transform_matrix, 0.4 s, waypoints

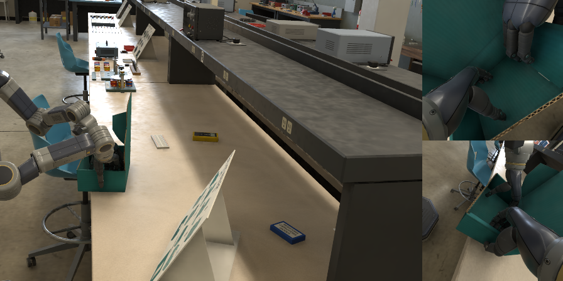R 464 -215 917, 3 8 -100, 24 97 8, 40, tips 15 19 124, 21 73 125, 4 75 125, -12 71 122, -28 73 109. L 496 -75 899, -4 2 -100, -93 36 4, 94, tips 15 8 124, 21 -101 126, 4 -101 125, -12 -101 121, -28 -99 105. Base. Camera 279 -1758 1623, 33 88 -33, 94 -33 7
right matrix: -0.971 0.237 0.026 0.464 0.239 0.968 0.081 -0.215 -0.006 0.085 -0.996 0.917; gripper: 0.040; thumb: 0.015 0.019 0.124; index: 0.021 0.073 0.125; middle: 0.004 0.075 0.125; ring: -0.012 0.071 0.122; little: -0.028 0.073 0.109
left matrix: -0.359 -0.933 -0.038 0.496 -0.933 0.358 0.020 -0.075 -0.005 0.043 -0.999 0.899; gripper: 0.094; thumb: 0.015 0.008 0.124; index: 0.021 -0.101 0.126; middle: 0.004 -0.101 0.125; ring: -0.012 -0.101 0.121; little: -0.028 -0.099 0.105
base: 0.000 0.000 0.000

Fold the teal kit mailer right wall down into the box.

right matrix: -0.971 0.240 0.000 0.464 0.240 0.971 0.015 -0.219 0.003 0.015 -1.000 0.904; gripper: 0.022; thumb: 0.016 0.033 0.122; index: 0.021 0.067 0.125; middle: 0.004 0.071 0.125; ring: -0.012 0.070 0.122; little: -0.028 0.071 0.109
left matrix: -0.362 -0.927 -0.098 0.492 -0.932 0.360 0.038 -0.074 0.000 0.105 -0.994 0.885; gripper: 0.095; middle: 0.005 -0.103 0.127
